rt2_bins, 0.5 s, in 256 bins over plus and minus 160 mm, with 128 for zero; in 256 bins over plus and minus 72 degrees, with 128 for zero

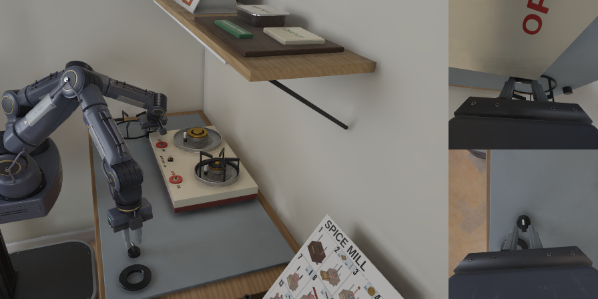R 387 -526 66, 0 0 -100, 96 27 0, 22. L 551 149 65, -10 58 -81, -99 -17 1, 35. Base. Camera 335 -1343 827, 31 81 -50, 94 -34 4

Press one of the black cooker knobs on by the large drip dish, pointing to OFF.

0 128 128 128 128 128 128 204 128 128 126 129 128 128 195 128 128 128
